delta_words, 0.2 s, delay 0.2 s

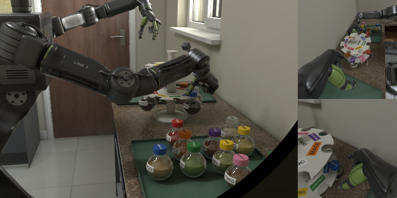R 199 332 1201, -26 83 49, 88 0 47, 59, tips 15 -4 124, 15 97 126, 6 43 74, -10 41 65, -22 39 60. L -8 150 1541, -22 94 -26, -76 0 66, 48, tips 15 -4 124, 15 -89 126, 7 -43 74, -10 -40 66, -22 -39 59. Base. Camera 489, 0 29 96, 100 0 0

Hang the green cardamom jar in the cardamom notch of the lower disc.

R left 16 down 3 near 97 tipaway 0 close 1t500501500i500500500m500500500r500500501l501500500 L up 1 near 1 tipaway 0 close 1t500501500i500499500m500500499r500500500l501500499 B500500500
